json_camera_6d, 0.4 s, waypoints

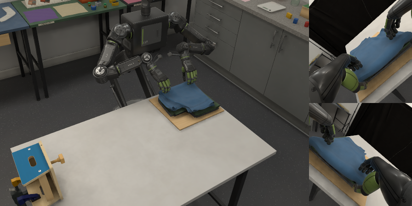R 62 -89 2123, 15 85 50, 70 27 -67, 47, tips 15 16 124, 21 78 125, 4 78 125, -13 79 122, -27 81 109. L 212 -144 2210, 0 90 43, -39 -40 83, 47, tips 15 -16 124, 21 -77 125, 4 -78 125, -12 -79 122, -27 -81 109. Base. Camera 1315, 5 -79 -62
{"right": {"position": [0.062, -0.089, 2.123], "rotation": [0.702, -0.453, 0.550, 0.696, 0.270, -0.665], "gripper": 0.047, "thumb": [0.015, 0.016, 0.124], "index": [0.021, 0.078, 0.125], "middle": [0.004, 0.078, 0.125], "ring": [-0.013, 0.079, 0.122], "little": [-0.027, 0.081, 0.109]}, "left": {"position": [0.212, -0.144, 2.210], "rotation": [-0.920, 0.174, -0.351, -0.392, -0.397, 0.830], "gripper": 0.047, "thumb": [0.015, -0.016, 0.124], "index": [0.021, -0.077, 0.125], "middle": [0.004, -0.078, 0.125], "ring": [-0.012, -0.079, 0.122], "little": [-0.027, -0.081, 0.109]}, "base": [0.000, 0.000, 0.000]}

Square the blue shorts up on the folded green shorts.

{"right": {"position": [0.066, -0.072, 2.125], "rotation": [0.702, -0.453, 0.550, 0.695, 0.269, -0.666], "gripper": 0.047, "thumb": [0.015, 0.016, 0.124], "index": [0.021, 0.078, 0.125], "middle": [0.004, 0.078, 0.125], "ring": [-0.013, 0.079, 0.122], "little": [-0.027, 0.081, 0.109]}, "left": {"position": [0.216, -0.128, 2.213], "rotation": [-0.920, 0.174, -0.351, -0.391, -0.396, 0.831], "gripper": 0.047, "thumb": [0.015, -0.016, 0.124], "index": [0.021, -0.077, 0.125], "middle": [0.004, -0.077, 0.125], "ring": [-0.012, -0.079, 0.122], "little": [-0.027, -0.081, 0.109]}, "base": [0.000, 0.000, 0.000]}
